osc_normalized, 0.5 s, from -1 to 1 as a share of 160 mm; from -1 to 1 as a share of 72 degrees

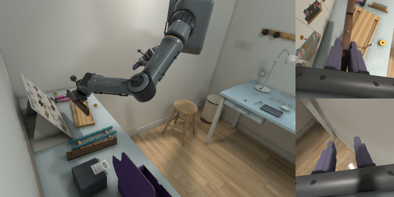R 382 -396 136, 69 12 -71, 17 -98 0, 38. L 570 279 153, 55 -40 -74, -59 -81 0, 18. Base. Camera 49 1126 765, 10 -85 -52, -98 -18 10

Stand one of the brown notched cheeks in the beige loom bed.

[0.000, 0.000, 0.000, 0.000, 0.000, 0.000, 0.20, 0.309, -0.280, -0.065, -0.002, 0.005, -0.218, 0.99, 0.000, 0.000, 0.000]
